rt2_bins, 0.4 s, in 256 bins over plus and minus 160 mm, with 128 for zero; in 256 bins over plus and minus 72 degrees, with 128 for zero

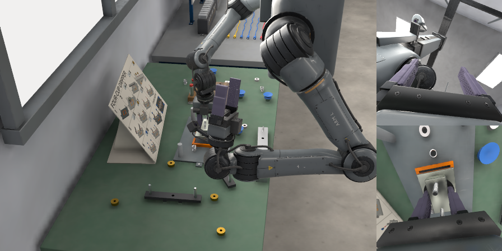R 333 -247 73, -2 1 -100, -100 0 2, 40. L 175 293 573, -10 -30 95, 20 93 32, 94. Base. Camera 36 1362 1191, 19 -81 -56, -98 -20 -4

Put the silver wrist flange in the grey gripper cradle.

0 130 128 114 132 133 128 174 128 128 128 128 128 128 0 128 128 128
